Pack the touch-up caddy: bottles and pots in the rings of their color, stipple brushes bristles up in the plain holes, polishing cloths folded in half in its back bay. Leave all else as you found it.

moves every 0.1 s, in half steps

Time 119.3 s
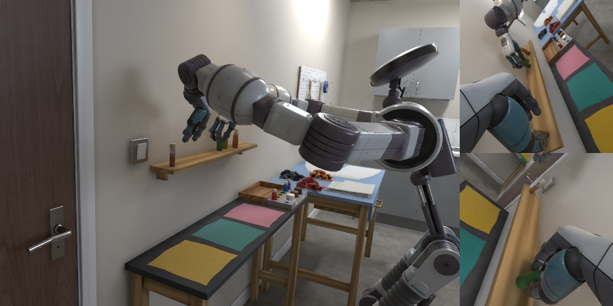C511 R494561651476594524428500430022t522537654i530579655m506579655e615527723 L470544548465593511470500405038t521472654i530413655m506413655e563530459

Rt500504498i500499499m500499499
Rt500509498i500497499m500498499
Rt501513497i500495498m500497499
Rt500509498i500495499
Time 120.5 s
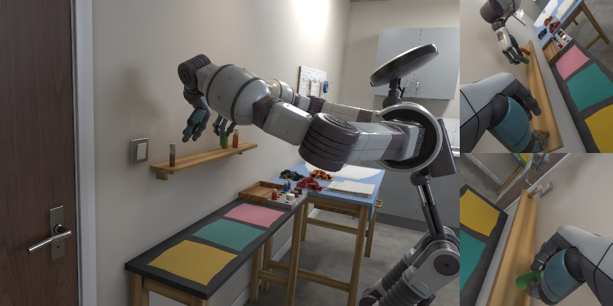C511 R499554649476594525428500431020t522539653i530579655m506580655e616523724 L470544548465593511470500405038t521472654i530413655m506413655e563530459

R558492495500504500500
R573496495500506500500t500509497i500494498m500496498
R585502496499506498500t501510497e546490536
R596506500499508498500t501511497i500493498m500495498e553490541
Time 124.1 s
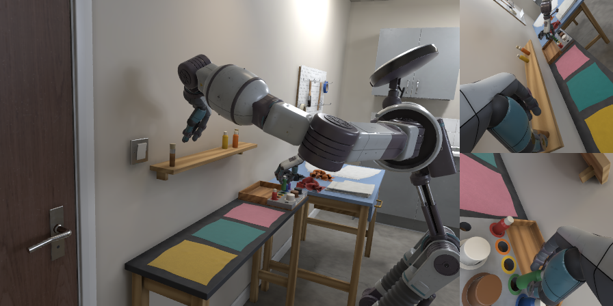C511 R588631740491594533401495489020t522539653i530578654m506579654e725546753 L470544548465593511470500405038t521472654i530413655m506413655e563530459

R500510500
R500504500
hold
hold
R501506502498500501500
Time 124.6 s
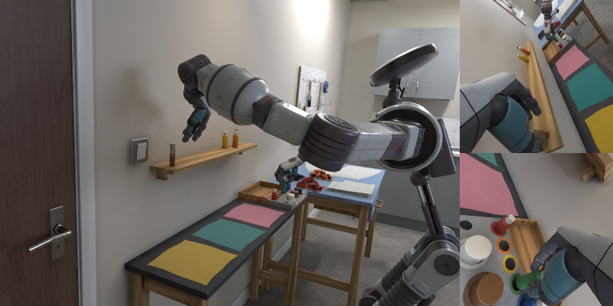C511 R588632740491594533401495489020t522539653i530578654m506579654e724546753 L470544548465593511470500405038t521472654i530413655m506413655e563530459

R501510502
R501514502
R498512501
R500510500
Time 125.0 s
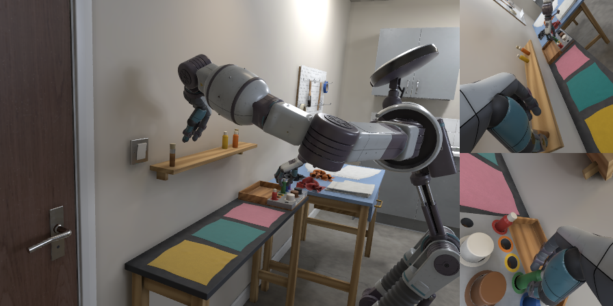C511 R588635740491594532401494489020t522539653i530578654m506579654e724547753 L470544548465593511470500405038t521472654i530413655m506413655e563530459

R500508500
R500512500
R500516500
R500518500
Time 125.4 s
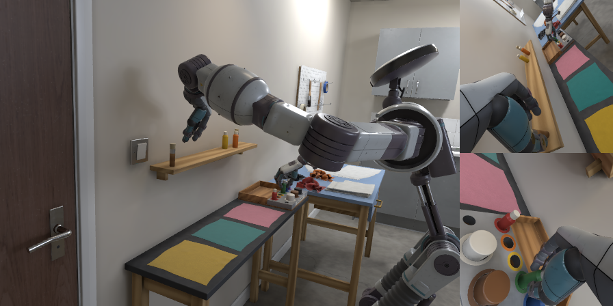C511 R589638740491594532401494489020t522539653i530578654m506579654e724548753 L470544548465593511470500405038t521472654i530413655m506413655e563530459

R500518500
R500516500
R500514500
hold
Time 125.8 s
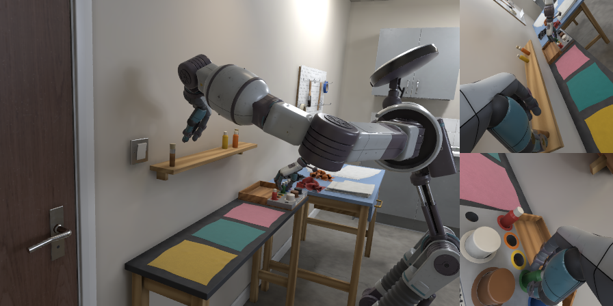C511 R588641740491594532401494489020t522539653i530578654m506579654e723549753 L470544548465593511470500405038t521472654i530413655m506413655e563530459

hold
hold
Rt500508498i499495498m501497499
Rt500503500i500498500m500499500
Rt500499500i500501500m500501500
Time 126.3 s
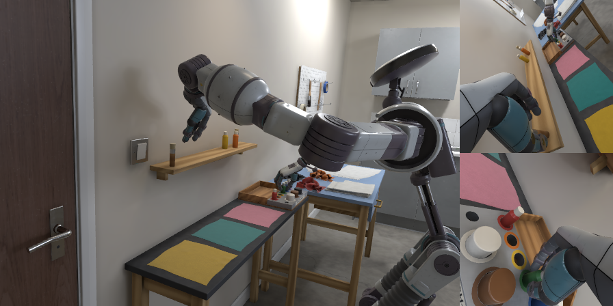C511 R588641740491594532401494489021t522538653i530579654m506580654e723549753 L470544548465593511470500405038t521472654i530413655m506413655e563530459

hold
Ri500501500m500501500
Rt500499500i500501500m500501500
Rt500497500i500503500m500503500
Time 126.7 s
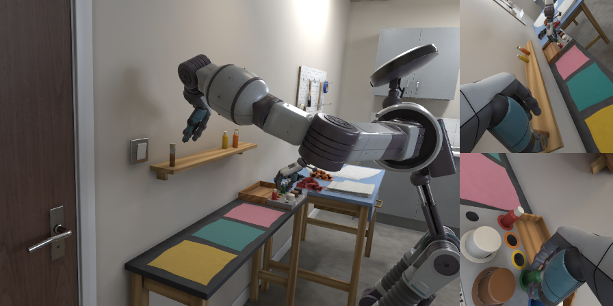C511 R588641740491594532401494489024t522537653i530580654m506581654e723549753 L470544548465593511470500405038t521472654i530413655m506413655e563530459

Rt500492500i500508500m500507500
Rt500492500m500507500
Ri500504500m500504500
hold
hold
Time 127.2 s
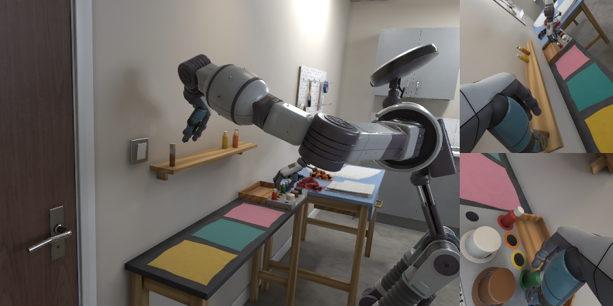C511 R588641740491594532401494489039t521529653i530587654m506588654e723549753 L470544548465593511470500405038t521472654i530413655m506413655e563530459

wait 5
R500492500
R500482500
R500466500
R500454500
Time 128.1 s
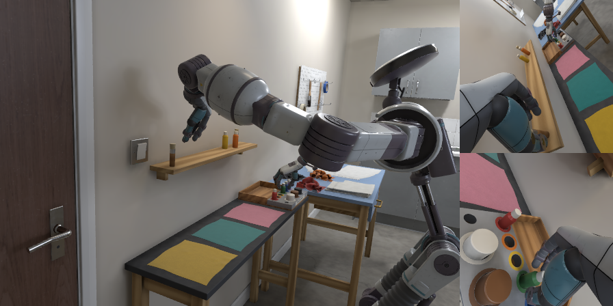C511 R589637740491594532401494489039t521529653i530587654m506588654e724548753 L470544548465593511470500405038t521472654i530413655m506413655e563530459

R499442498
R495438493499498498500
R492436486499492498500
R487434478500488500500e498480501
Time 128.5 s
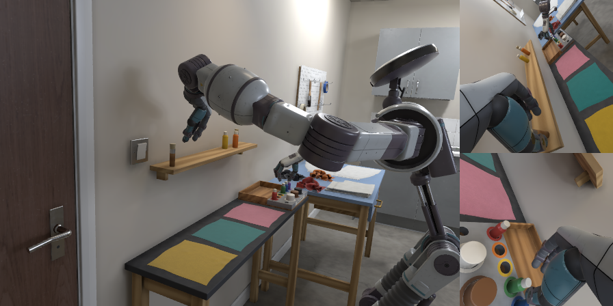C511 R588625739491594532401495487039t521529653i530587654m506588654e726545753 L470544548465593511470500405038t521472654i530413655m506413655e563530459

R481436467501484502500
R475438459502480499500
R471436449502474499500
R465428444502472499500
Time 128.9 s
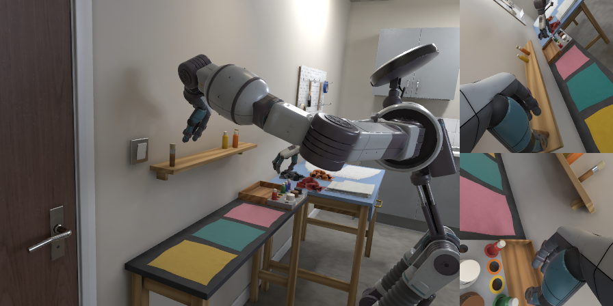C511 R583611731486594531404495473039t521529653i530587654m506588654e723542753 L470544548465593511470500405038t521472654i530413655m506413655e563530459

R463426441500470500500
R463426441500470500500
R463424441501470502500e450482506
R464424440502470499500e450478509
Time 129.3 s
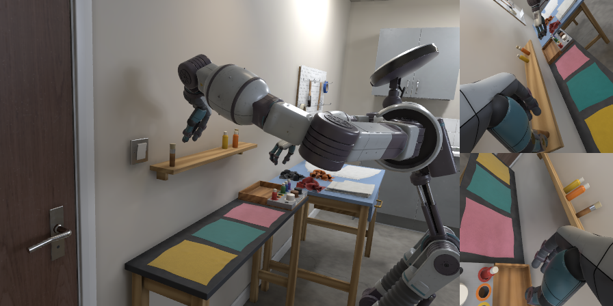C511 R575596718479594529412495453039t521529653i530587654m506588654e714539755 L470544548465593511470500405038t521472654i530413655m506413655e563530459

R464424440502470499500e443478506
R463426441502470499500e443480506
R463422441500470500500
R464426440500470500500
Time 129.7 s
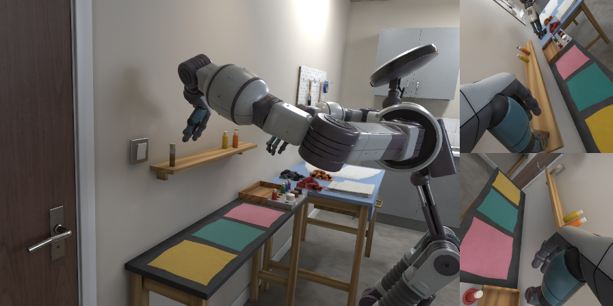C511 R567580705474593525425497435039t521529653i530587654m506588654e702535756 L470544548465593511470500405038t521472654i530413655m506413655e563530459

R463424441500470500500
R463426441502470499500
R463426441503470500500e427472493
R463426441503470500500e424470490
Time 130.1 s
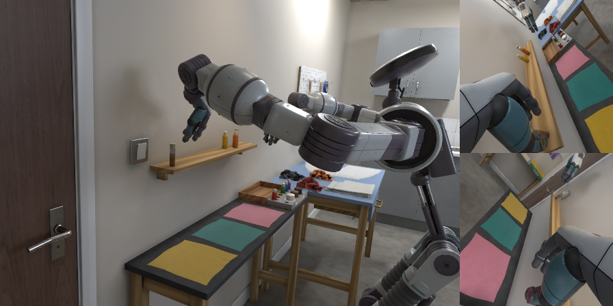C511 R559564693469593520441498420039t521529653i530587654m506588654e688530756 L470544548465593511470500405038t521472654i530413655m506413655e563530459

R459426443502470499500e423470489
R454434446502470499500e415478484
R445442453500472500500e414480480
R436454462500474500500e415484477
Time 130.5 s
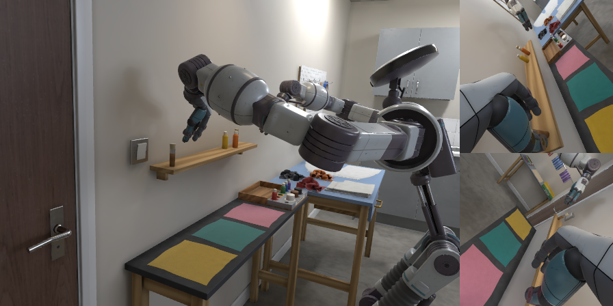C511 R550550681466593514459499409039t521529653i530587654m506588654e670525753 L470544548465593511470500405038t521472654i530413655m506413655e563530459

R430468474500476500500
R428482482503480500500
R428494492503484500500
R431502500501486502500
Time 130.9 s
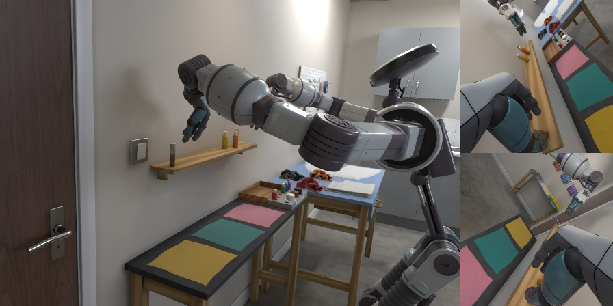C511 R535545677464593510474500404039t521529653i530587654m506588654e653524747 L470544548465593511470500405038t521472654i530413655m506413655e563530459

R434506503501488502500e443502475
R435506505501490502500e447498474
R439506504501490502500
R448506503500492500500
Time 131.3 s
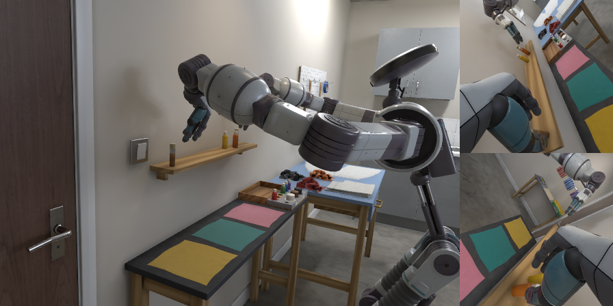C511 R521547678463593506482500402039t521529653i530587654m506588654e641525742 L470544548464593511470500405038t521472654i530413655m506413655e563530459

R462506502500494500500
R477502502
R490500503
R498498501501500502500
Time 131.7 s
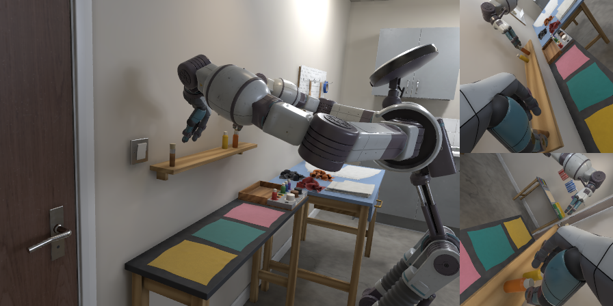C511 R515548678464593505485499401039t521529653i530587654m506588654e636526739 L470544548465593511470500405038t521472654i530413655m506413655e563530459

hold
hold
R497510500
R496518501
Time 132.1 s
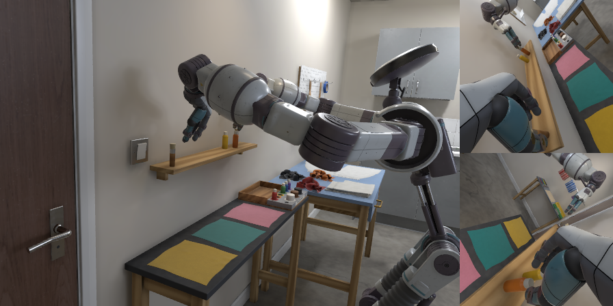C511 R516548678463593505485500401039t521529653i530587654m506588654e636526739 L470544548465593511470500405038t521472654i530413655m506413655e563530459

R496526501
R496528501e501508502
R496532501
R496530501
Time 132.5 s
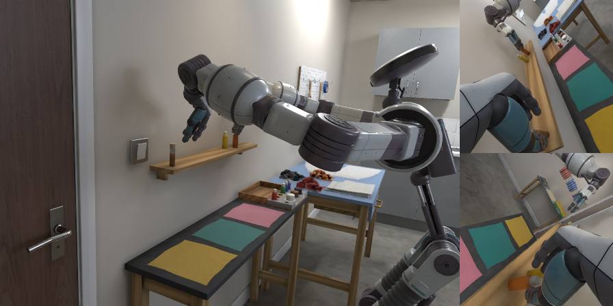C511 R514554679463593506485500401039t521529653i530587654m506588654e636528739 L470544548465593511470500405038t521472654i530413655m506413655e563530459

R496530501
R496526501
R497522502
R498518501
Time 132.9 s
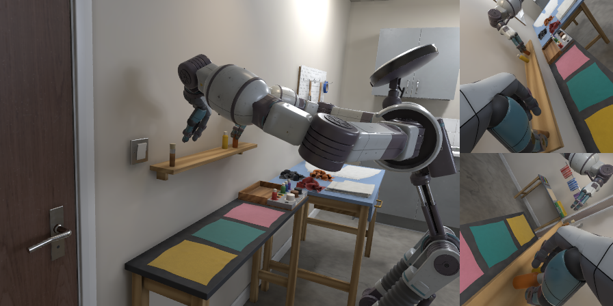C511 R514559679463593506485500401039t521529653i530587654m506588654e636531739 L470544548465593511470500405038t521472654i530413655m506413655e563530459

R500512500
hold
hold
hold
Rt500505500i499497500m500496500
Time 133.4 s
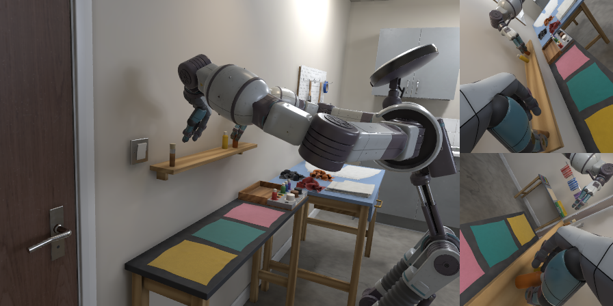C511 R514561679463593506485500401039t521529653i530587654m506588654e636532739 L470544548465593511470500405038t521472654i530413655m506413655e563530459

Rt500506500i499496500m500495500
Rt500506500i500496500m500495500
Rt500505500i500496500m500495500
Rt500504500i500496500m500495500
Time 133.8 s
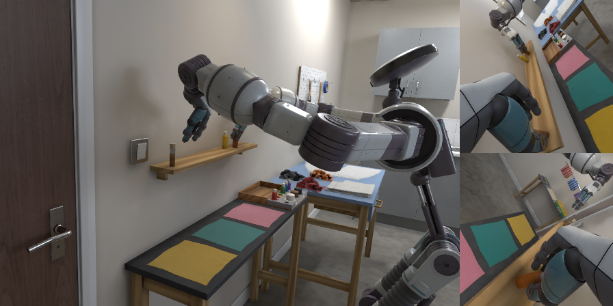C511 R514561679463593506485500401026t522535653i530582654m506581655e636532739 L470544548465593511470500405038t521472654i530413655m506413655e563530459

Rt500504500i500496500m500495500
Rt500504500i500495500m500495500
Rt500499500i500495500m501500500
Rt500501500i500499500m500499500
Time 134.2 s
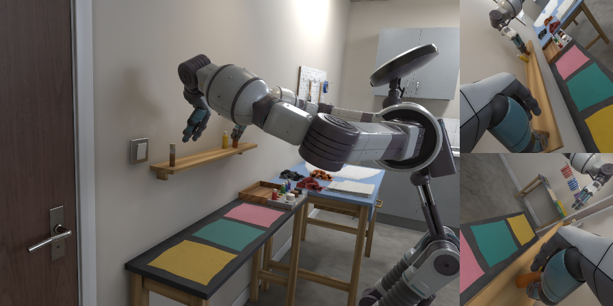C511 R514561679463593506485500401023t522536654i530578655m506579655e636532739 L470544548465593511470500405038t521472654i530413655m506413655e563530459

Rt500506498i500498499m500498499
Rt501512497i500497498m500496498
Rt500510498
Ri500496499
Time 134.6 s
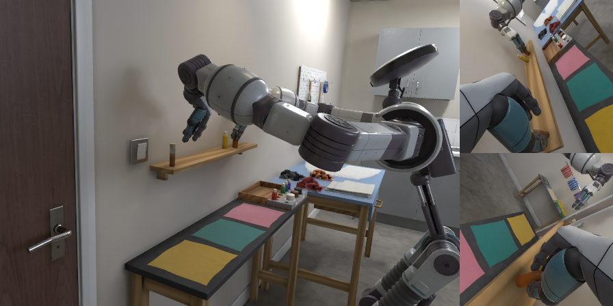C511 R514561679463593506485500401020t522538653i530578654m506578654e636532739 L470544548465593511470500405038t521472654i530413655m506413655e563530459

Rt500508498i500495499
Rm500496499
Rt500509498
hold
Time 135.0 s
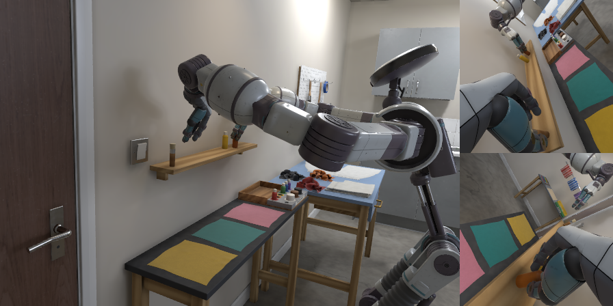C511 R514561679463593506485500401020t522538653i530578654m505578655e636532739 L470544548465593511470500405038t521472654i530413655m506413655e563530459

R500494500
R502488499t500509497
R508476497t500510497m501495498
R513468494i500494498e507476503
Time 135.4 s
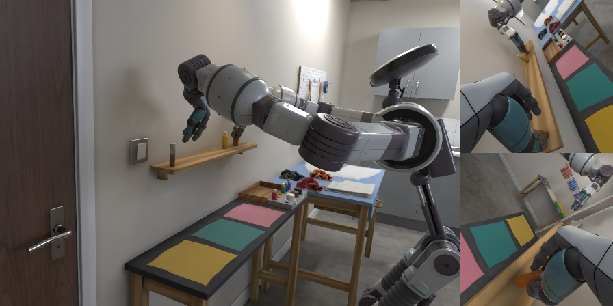C511 R514557678463593506485500401020t522538653i530578654m506579655e636531739 L470544548465593511470500405038t521472654i530413655m506413655e563530459

R521466492500504500500
R535476490500508500500
R548488488500510500500
R561496486500512500500t500511497
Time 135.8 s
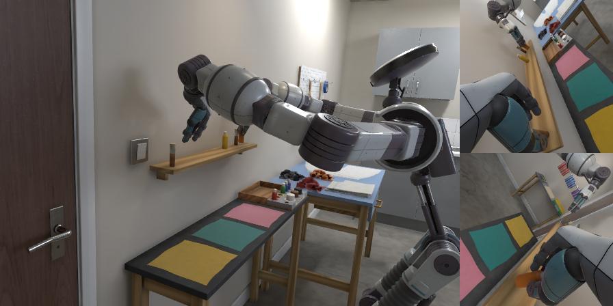C511 R522553676463593508479500402020t522538653i530578654m506578655e641527742 L470544548465593511470500405038t521472654i530413655m506413655e563530459

R573500485499518498500e564488531
R584504484499524498500e576486534
R583510490500528500500e576488531
R573522499500530500500e574494528
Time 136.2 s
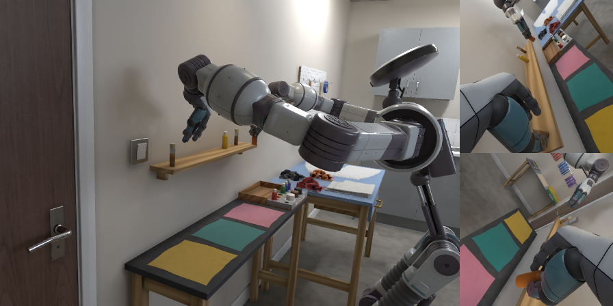C511 R539555674465593515462501408020t522538653i530578654m506578655e656525748 L470544548465593511470500405038t521472654i530413655m506413655e563530459

R555528512497532500500
R542534521497532500500
R531540527499532498500
R525542531499534498500
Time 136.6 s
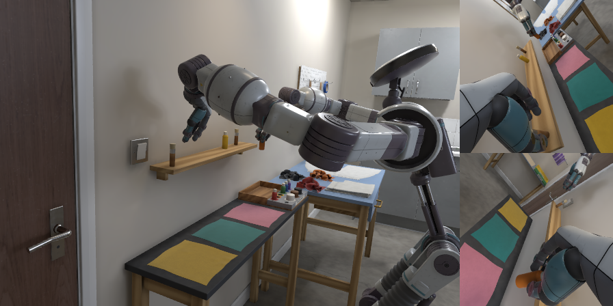C511 R547562678470593522441500419020t522538653i530578654m506578655e668525752 L470544548465593511470500405038t521472654i530413655m506413655e563530459

R523542533499534498500
R526542533500534500500
R526542533500534500500e535504507
R524542534500534500500
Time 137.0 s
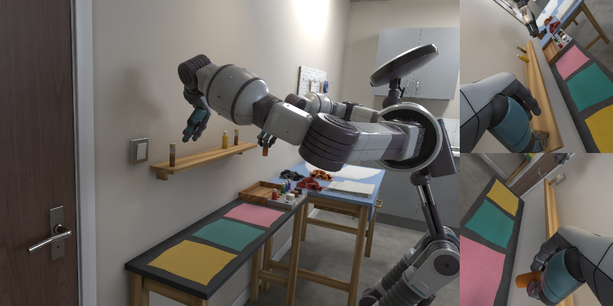C511 R553571686476593528423499436020t522538653i530578654m506578655e676527754 L470544548465593511470500405038t521472654i530413655m506413655e563530459

R522542534500534500500
R523542533502534499500
R524542534502536499500
R524542534500536500500
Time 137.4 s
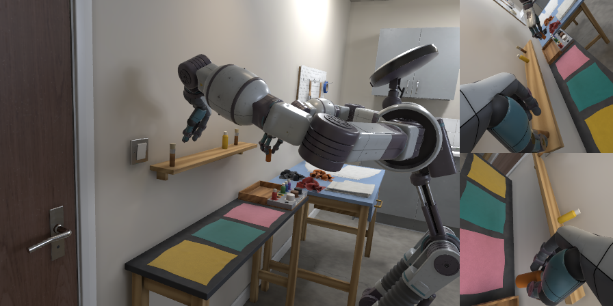C511 R558580693484593533409500458020t522538653i530578654m506578655e681530755 L470544548465593511470500405038t521472654i530413655m506413655e563530459

R523542533500534500500
R523542533500534500500
R523544535502534499500
R523544535502534499500e507512500
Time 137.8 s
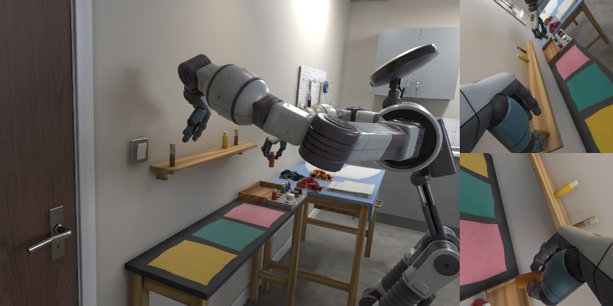C511 R563589700493593535402500481020t522538653i530578654m506578655e684535756 L470544548465593511470500405038t521472654i530413655m506413655e563530459

R523544533502534499500e506510501
R522540534500536500500
R523544535500536500500t501511497m500494498
R523542535502534499500
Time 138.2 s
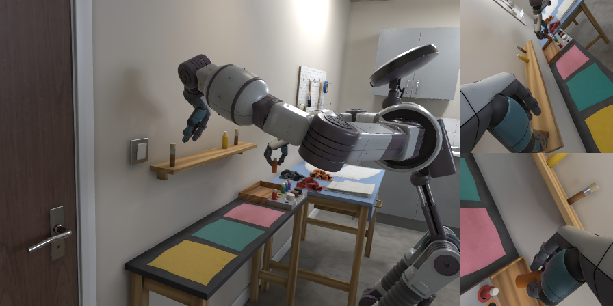C511 R568598708502593536400500507020t522538653i530578654m506578655e686538756 L470544548465593511470500405038t521472654i530413655m506413655e563530459

R523542535502534499500
R522540534502534499500
R522544534500532500500
R522552531500530500500e498516497
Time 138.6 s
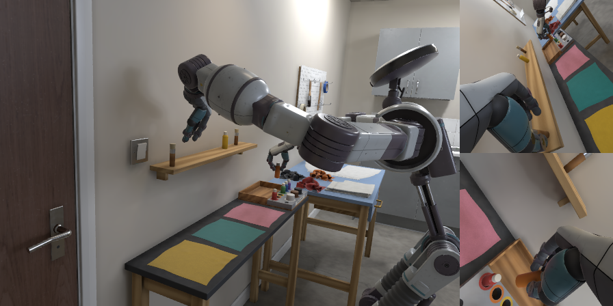C511 R573607714510594534405500530019t523538653i530578654m506578654e686542756 L470544548465593511470500405038t521472654i530413655m506413655e563530459

R519560526502526499500e493518497
R511566519502518499500e490524497
R508568511502512499500e490526497
R503564505
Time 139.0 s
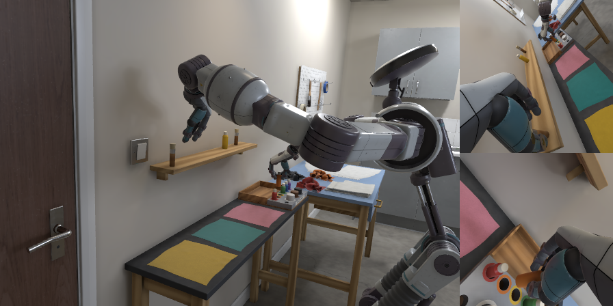C511 R576620718515593533409500542019t523538653i530578654m506578654e685547755 L470544548465593511470500405038t521472654i530413655m506413655e563530459

R500556500
R502554499
R500542500
R500530500
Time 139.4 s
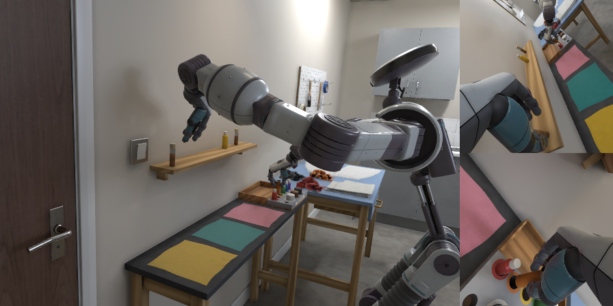C511 R576631718515593533409500542019t523538653i530578654m506578654e684551755 L470544548465593511470500405038t521472654i530413655m506413655e563530459

R500516500
hold
hold
hold
R500506500
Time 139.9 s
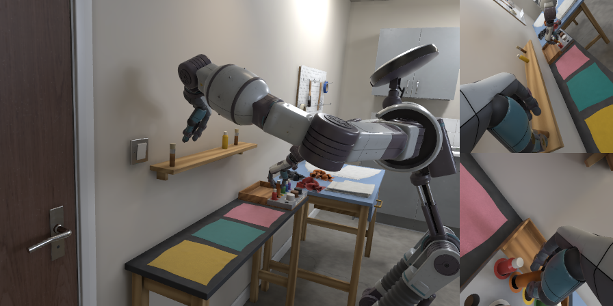C511 R576632718515593533409500542019t523538653i530578654m506578654e684552754 L470544548465593511470500405038t521472654i530413655m506413655e563530459

R500512500501500502500
R500514500503500500500
R500510500
R500508500
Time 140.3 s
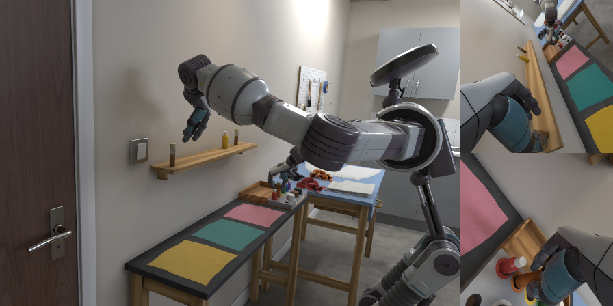C511 R576634718515593534409499542019t523538653i530578654m506578654e684554754 L470544548465593511470500405038t521472654i530413655m506413655e563530459

R502510499e497498500
R500512500
R500516500
R500518500
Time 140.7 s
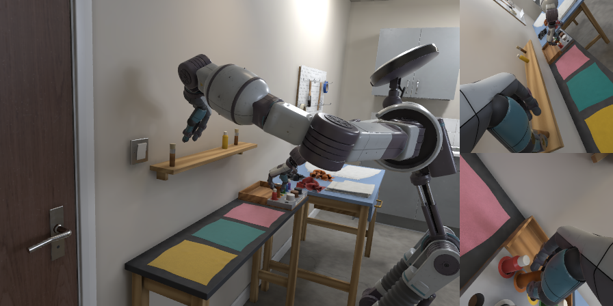C511 R576637718515593534409499542019t523538653i530578654m506578654e683554754 L470544548465593511470500405038t521472654i530413655m506413655e563530459

R500518500
R500516500
R500514500
hold
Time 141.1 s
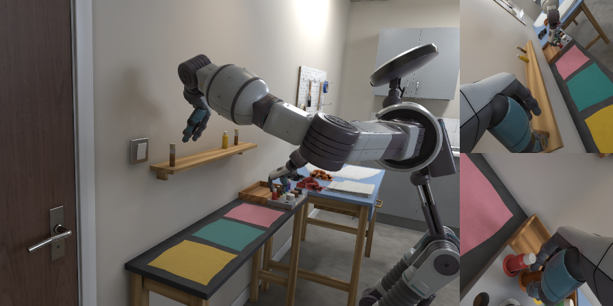C511 R576640718515593534409499542019t523538653i530578654m506578654e683556754 L470544548465593511470500405038t521472654i530413655m506413655e563530459

R500502500
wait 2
Rt500506498i500497499m500497499
Rt500501500i500499500m500499500
Rt500499500i500501500m500501500
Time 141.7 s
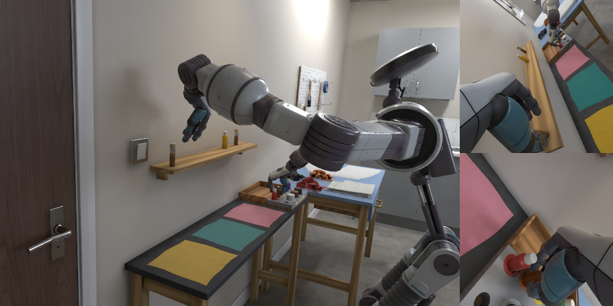C511 R576641718515593534409499542021t523537653i531578654m506578655e683556754 L470544548465593511470500405038t521472654i530413655m506413655e563530459

hold
Rt500499500i500501500m500501500
Ri500502500m500502500
Rt500495500i500505500m500506500
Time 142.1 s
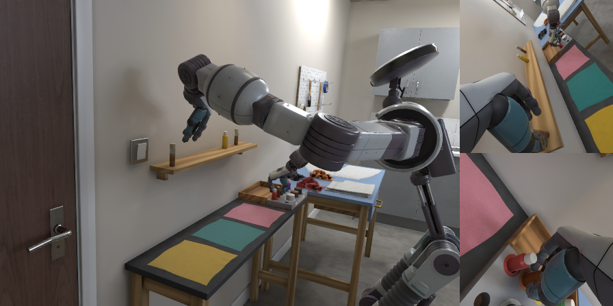C511 R576641718515593534409499542024t522536653i531580654m506580655e683556754 L470544548465593511470500405038t521472654i530413655m506413655e563530459

Rt499494500i500507500m500507500
Rm500505500
Ri499502501
hold
hold
